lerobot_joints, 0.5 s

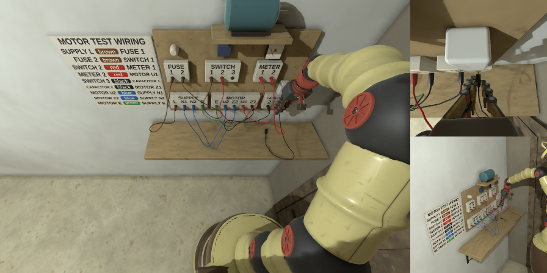R joints 22 2 22 93 9 47 -26, 604 -198 183, 30 0 -95, -3 -100 -1, 12. Torso joints 120. Base. Camera 48 187 743, 59 -2 -81, -4 -100 0
{"j1.pos": 22.1, "j2.pos": 2.3, "j3.pos": 22.1, "j4.pos": 92.8, "j5.pos": 8.8, "j6.pos": 46.6, "j7.pos": -25.5, "grip.pos": 9, "t1.pos": 120.4, "forward.pos": 0.0, "left.pos": 0.0, "turn_left.pos": 0.0}

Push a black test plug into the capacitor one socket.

{"j1.pos": 21.4, "j2.pos": 4.3, "j3.pos": 21.7, "j4.pos": 90.6, "j5.pos": 8.6, "j6.pos": 46.6, "j7.pos": -24.7, "grip.pos": 0, "t1.pos": 120.3, "forward.pos": 0.1, "left.pos": 0.0, "turn_left.pos": 0.0}
